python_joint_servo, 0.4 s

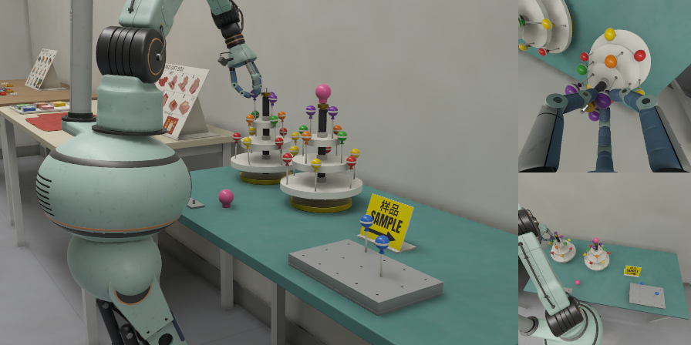R joints -42 40 78 -28 62 -26, 498 320 276, 22 -29 -93, 17 95 -25, 21, tips 0 -20 146, 14 8 146, -16 9 146. Torso joints 313. Base. Camera -503 -1315 499, 51 82 -24, 85 -53 0
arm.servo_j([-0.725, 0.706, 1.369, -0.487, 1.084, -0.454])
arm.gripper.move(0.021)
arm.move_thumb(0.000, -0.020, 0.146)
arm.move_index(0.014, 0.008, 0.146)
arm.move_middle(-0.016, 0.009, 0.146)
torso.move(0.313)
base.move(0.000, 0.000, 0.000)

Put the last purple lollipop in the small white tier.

arm.servo_j([-0.725, 0.715, 1.380, -0.493, 1.067, -0.443])
arm.gripper.move(0.006)
arm.move_thumb(0.000, -0.012, 0.143)
arm.move_index(0.006, 0.002, 0.142)
arm.move_middle(-0.008, 0.003, 0.142)
